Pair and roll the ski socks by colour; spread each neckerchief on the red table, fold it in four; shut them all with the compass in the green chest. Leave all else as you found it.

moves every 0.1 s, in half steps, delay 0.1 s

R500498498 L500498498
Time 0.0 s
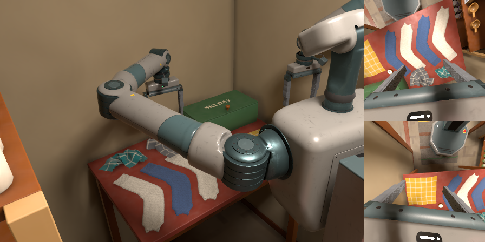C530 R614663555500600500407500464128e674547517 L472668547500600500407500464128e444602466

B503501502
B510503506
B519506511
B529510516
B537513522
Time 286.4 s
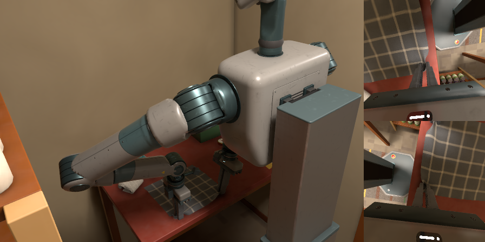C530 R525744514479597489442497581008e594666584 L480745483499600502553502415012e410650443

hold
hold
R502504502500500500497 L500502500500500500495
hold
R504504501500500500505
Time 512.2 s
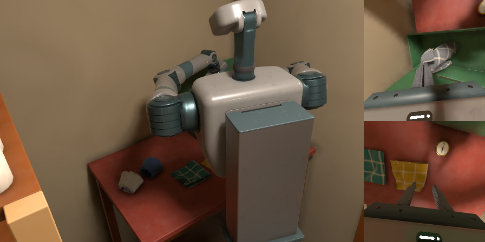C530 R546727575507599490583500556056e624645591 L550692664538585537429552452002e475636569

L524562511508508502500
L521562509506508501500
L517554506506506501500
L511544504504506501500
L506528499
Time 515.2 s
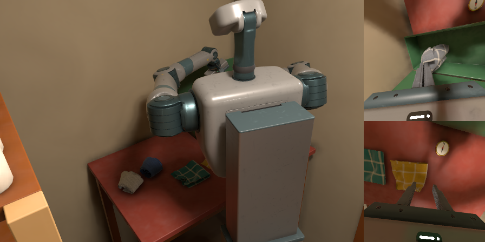C530 R546727575506599490583500556056e624645591 L548688662534588535422547458002e475633569

L459422471494498509500
L458420468492498509500
L450416467492496509500
L446410464490496508500e472452498
L441408461490494508500
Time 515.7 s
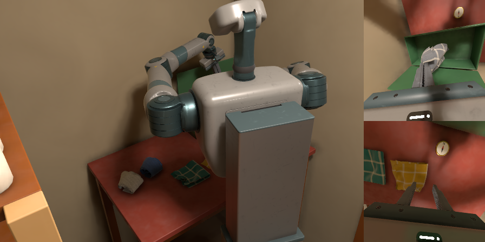C530 R546727575506599490583500556056e624645591 L540672656528591531420540455002e468622570

L438408458490492508500
L434412457490490508500
L430414454490490508500
L426422453490490508500
L425432451490490508500
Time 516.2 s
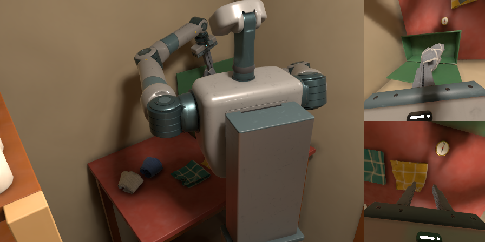C530 R546727575506599490583500556056e624645591 L528656649521594527421533449002e459611568

L423448451490488508500
L423462449490488506500
L420476444490488506500
R498498498 L417486441490488506500
R495498495 L412490434490486506500
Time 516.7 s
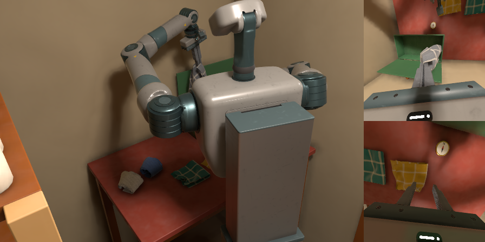C530 R545727575506599490583500556056e624645591 L511645638514596522424525440002e447604564

R490498492 L407492429491484504500
R480500488 L400492423491484504500
R471500483502500500500 L395494418491482504500
R460502477 L390494411489482504500
R451502471504500501500 L387494408489482504500
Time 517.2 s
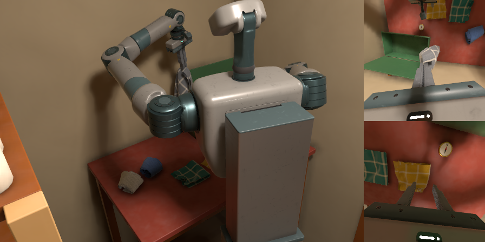C530 R543727574506599490583500556056e621646591 L494644625509598519430520431002e429604556

R442502465 L385494406489480504500e404492432
R435502461504500501500 L386496404489480504500e406482424
R429502458504500501500 L386496402489480502500e406482416
R423502457506500501500 L388496402489480502500
R420502454506500501500 L390494405491480502500
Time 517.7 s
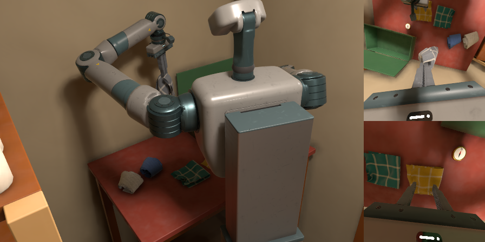C530 R530728566506600493583499556056e608649593 L468643604504599513441513420002e408602541

R416504451506500501500 L392496405491480504500e424484408
R414504451506500501500 L395498408491480504500e429482405
R415504449506500501500 L401496411491480504500e436484406
R415502449506500501500 L408496415491482502500
R414504451506500501500 L413496422493484503500
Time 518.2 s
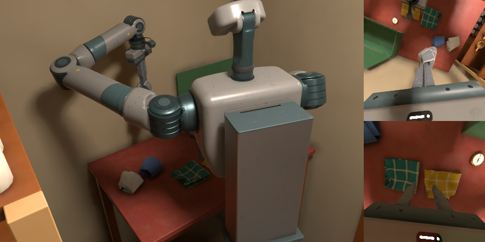C530 R512729557506600497583497555056e588653592 L446643586501600508453507412002e392599522

R416502453506500501500 L421496430493486503500
R420504454 L428496435495486503500
R426502455503500503500 L439496444495488503500
R429502458505500503500e420504472 L449496450495490503500
R437502462e426500474 L468496467
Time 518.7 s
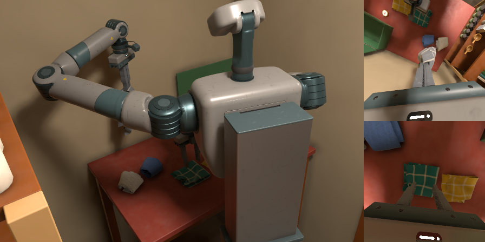C530 R495730547506600500583495555056e568656587 L430643572499600504462504408002e383601505

R442502465
R451502471504500501500
R460500477
R477500485
R490498492
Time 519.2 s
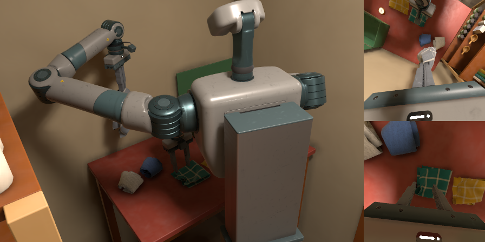C530 R484730541505600503583494555056e554656582 L427643569498600503463502407002e381601501

hold
hold
hold
hold
hold
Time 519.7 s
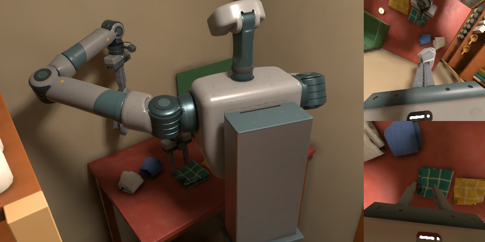C530 R483730540505600503583494555056e553656581 L427642569498600503463502407002e381601502

L504498499
L508498502
hold
hold
hold
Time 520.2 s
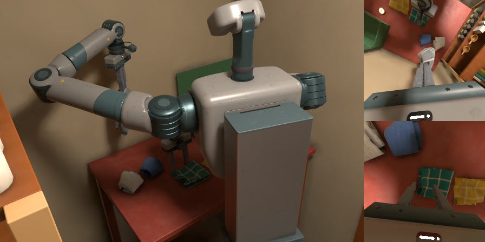C530 R483730540505600503583494555056e553656581 L427643569498600503463502407002e381601502

hold
hold
hold
hold
hold
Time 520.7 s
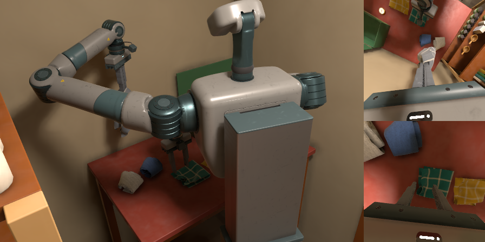C530 R483730540505600503583494555056e553656581 L427643569498600503463502407002e381601502

hold
hold
hold
hold
hold
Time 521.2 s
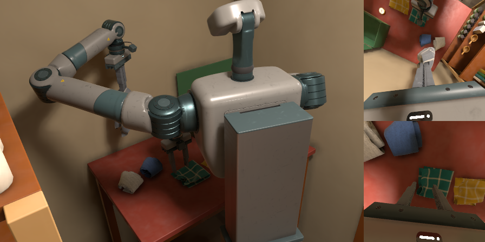C530 R483730540505600503583494555056e553656581 L427643569498600503463502407002e381601502

hold
hold
hold
hold
hold
hold
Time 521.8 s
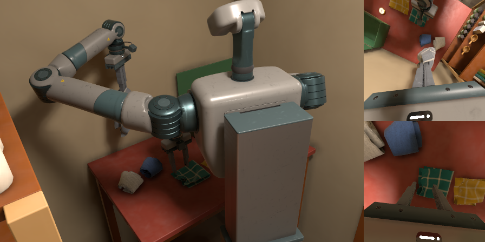C530 R483730540505600503583494555056e553656581 L427643569498600503463502407002e381601502

hold
hold
R500514498
R500530498
R500546498500500502500
R500554500500500502503
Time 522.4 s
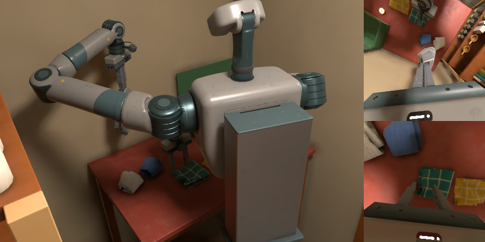C530 R483731540505600503583494555056e553658580 L427643569498600503463502407002e381601502

R500552500
R500546500
R500536498
R502526498
R502518498
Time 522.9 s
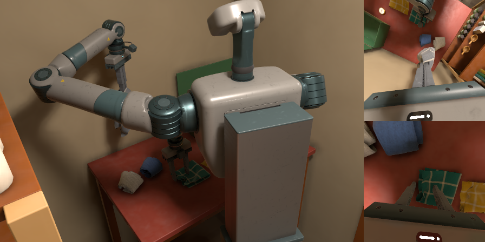C530 R482742541505600502583495555059e553663578 L427643570498600503463502407002e381601502

R502512500
hold
hold
hold
hold
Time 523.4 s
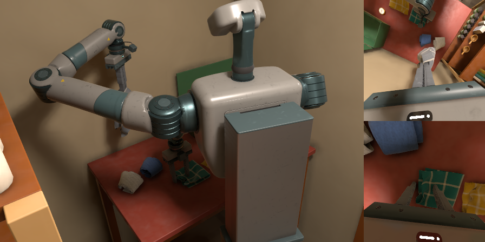C530 R482745541504600502583495555058e554664578 L427643569498600503463502407002e381601502

R504502501500500500496
R507502504502500500493
R511502504
R513502505502500498494
R513502507500500498500
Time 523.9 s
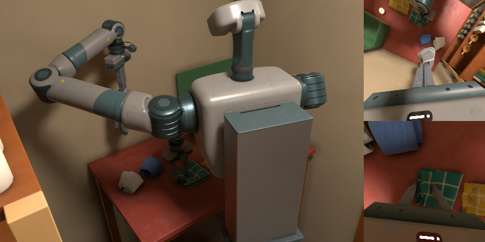C530 R483745541503600503583496555046e555664578 L427643569498600503463502407002e381601502

R513502505500500498493
R513502507
R511502504500500500494
R511502504
R511502504500500500494
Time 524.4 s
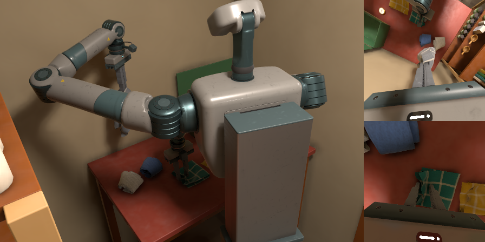C530 R484745542504600503583495556033e556664579 L427643569498600503463502407002e381601502

R511502504
R511502504500500500493
R512502503
R512502503500500500493
R511504504
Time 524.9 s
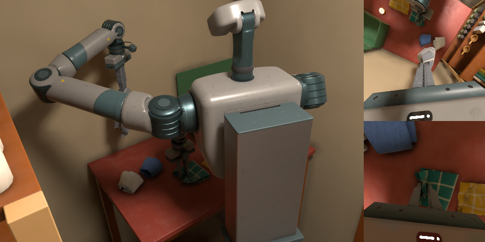C530 R486745543504600503583495556015e557664580 L427643569498600503463502407002e381601502

R509504504500500500495
R509504504
R509504504500500500497
hold
R508504502
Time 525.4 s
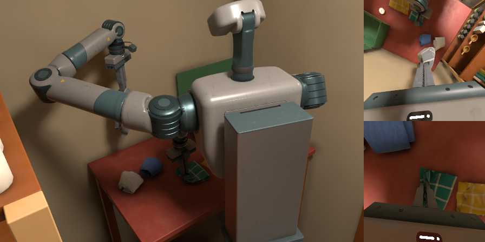C530 R487745544504600503583495556007e559664580 L427643569498600503463502407002e381601502

hold
R508504502
hold
hold
hold
hold
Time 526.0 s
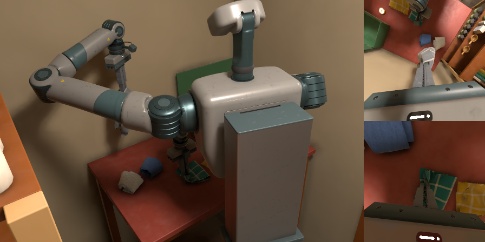C530 R487745544504600503583495556006e559664581 L427643569498600503463502407002e381601502

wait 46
R506494499
R508484502500500502500
R510474502497500503500
R510464502497500503495
R508462502497502503500
R508462502497500503500
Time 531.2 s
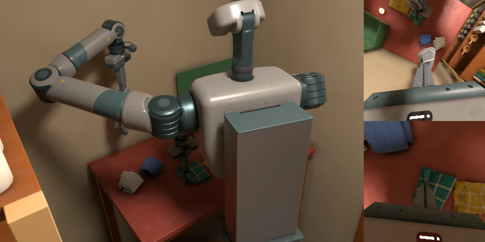C530 R488742545502600502583497556003e561662582 L427643570498600503463502407002e381601502

R508466502497500503500
R506470501497500503500
hold
R504490501
hold
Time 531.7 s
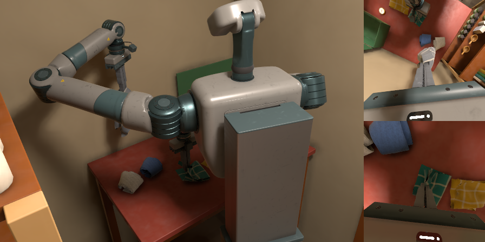C530 R489735545500600500583500556003e564659584 L427643570498600503463502407002e381601502

hold
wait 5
R502506498500502500500
R502514498502506498500
R502522498502508498500
R500526498502510498500
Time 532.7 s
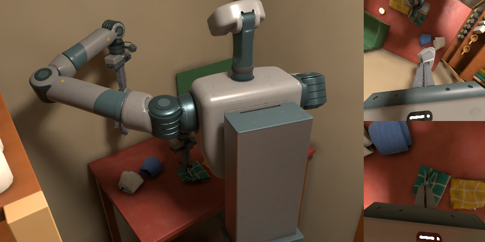C530 R489736545500600500584500555003e564660584 L427643569498600503463502407002e381601502

R502528498502510498500
R502528498502510498500
R502522498502508498500
R500516498502508498510
R498510498503508497506
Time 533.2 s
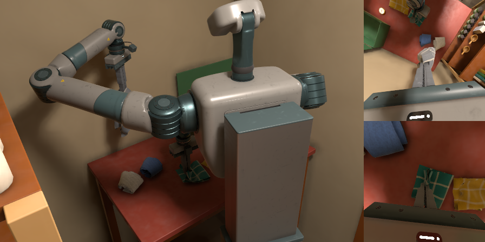C530 R489741545502600502587498549003e563663582 L427643569498600503463502407002e381601502

R495504495501506496522
R488500491503504497500
R482496488502504498536
R478496487502504498500
R476496487502502498513
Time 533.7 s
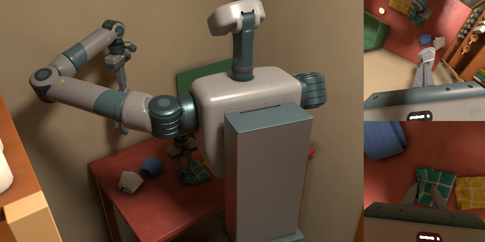C530 R488743545504600503589495545042e560664580 L427643570498600503463502407002e381601502

R478496487500502498500
R482496488500502498500
hold
hold
R500498498502500500500
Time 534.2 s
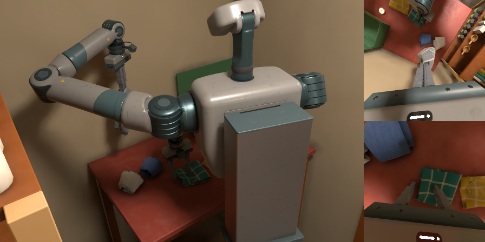C530 R483742542506600503590493543062e554665578 L427643569498600503463502407002e381601502

hold
hold
hold
R504504501
R506508501500500500497
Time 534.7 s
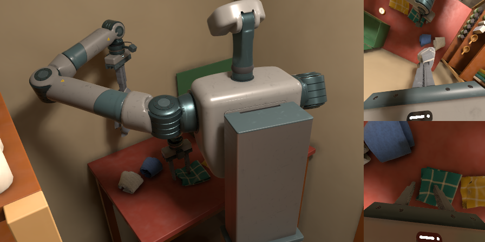C530 R483742542506600504590493543062e554664578 L427643569498600503463502407002e381601502

R508512502498500500500
R510514500
R510514500
R508512500
hold
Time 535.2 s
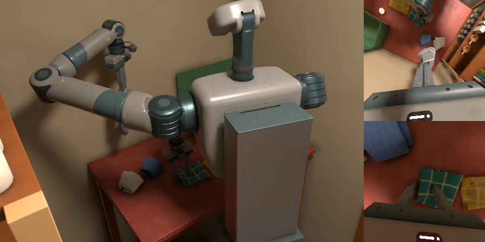C530 R484745542506600503590493544059e555666578 L427643569498600503463502407002e381601502

hold
hold
R510508502501500496497
R512508503501500496493
R515508505
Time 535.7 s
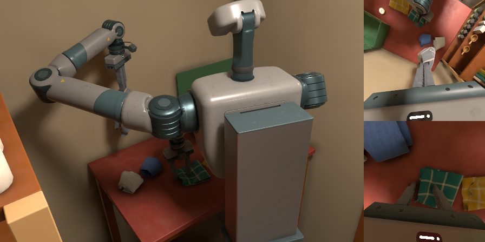C530 R484745542505600503590495544058e556666578 L427643569498600503463502407002e381601502

R519508506503500497493
R521506507
R521506509503500497493
R521506509
R519506506501500496492
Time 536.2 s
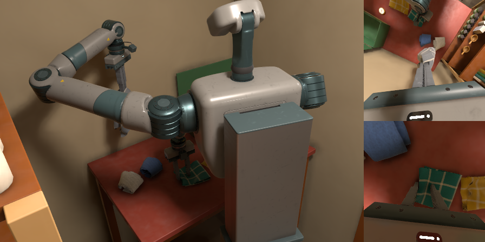C530 R485745543504600502590495543041e558666579 L427643569498600503463502407002e381601502

R517506506
R515506505501500496494
R515506505
R513506505503500497493
R513506505
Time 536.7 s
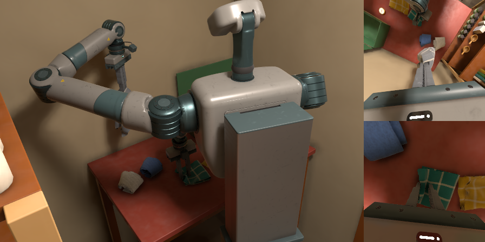C530 R487745544506600503590494543021e559666579 L427643569498600503463502407002e381601502

R512506503500500498494
R514506503
R512506503500500500494
R514506503
R512508503500500500497
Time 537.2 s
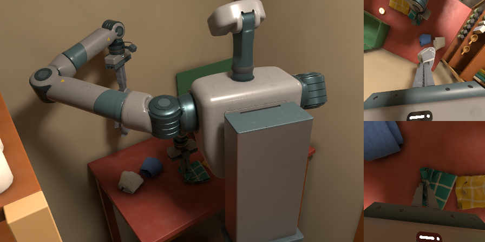C530 R489745545506600503590493543010e560666580 L427643569498600503463502407002e381601502

hold
R508508500
hold
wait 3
R508508500500500500495
hold
